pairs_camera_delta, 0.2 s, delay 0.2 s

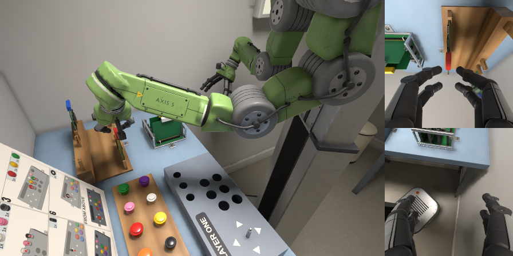R 107 -164 1009, -49 84 23, -61 -52 59, 126, tips 18 -74 147, 18 74 147, -18 74 147, -18 -74 147. L -250 -15 653, -32 30 90, -88 25 -40, 26, tips 19 21 147, 18 -21 146, -18 -20 147, -18 21 147. Base. Camera 551, 3 -80 -60

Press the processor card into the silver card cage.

R: position x=+0 y=+0 z=+0 | L: position x=-1 y=+4 z=+6 rotation rx=-0.1 ry=-0.3 rz=-0.2 grip=+1 thumb thumb_x=+0 thumb_y=+0 thumb_z=+0 index index_x=+0 index_y=+1 index_z=+0 middle middle_x=+0 middle_y=+0 middle_z=+0 ring ring_x=+0 ring_y=-1 ring_z=+0 | base forward=+0 left=+0 turn_left=+0.0
